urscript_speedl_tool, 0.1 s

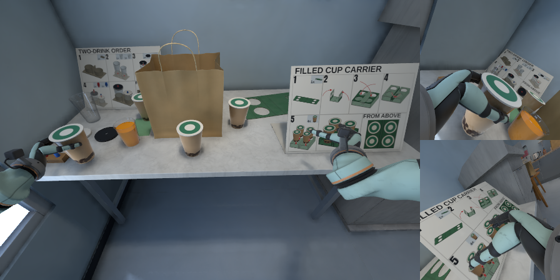R 342 305 385, -19 23 96, 98 0 19, 80, tips 13 -8 104, 18 85 106, 3 84 107. L -448 334 395, 55 19 81, 83 1 -56, 72, tips 12 2 105, 17 -84 105, 3 -81 105. Base. Head 4 22. Camera 447, -1 66 75, 100 2 0

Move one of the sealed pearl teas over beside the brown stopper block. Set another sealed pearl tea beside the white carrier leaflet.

speedl(in_tool([-0.010, -0.184, 0.020, 0.17, 0.08, -0.03]), a=5) # right
rq_move(0) # right
set_thumb([0.000, 0.000, 0.000]) # right
set_index([0.000, 0.000, 0.000]) # right
set_middle([0.000, 0.000, 0.000]) # right
speedl(in_tool([-0.069, 0.003, 0.017, 0.00, 0.00, 0.00]), a=5) # left
rq_move(74) # left
set_thumb([0.000, 0.000, 0.000]) # left
set_index([0.000, 0.000, 0.000]) # left
set_middle([0.000, 0.000, 0.000]) # left
set_base([0.000, 0.000, 0.00])
set_head([0.00, 0.00])
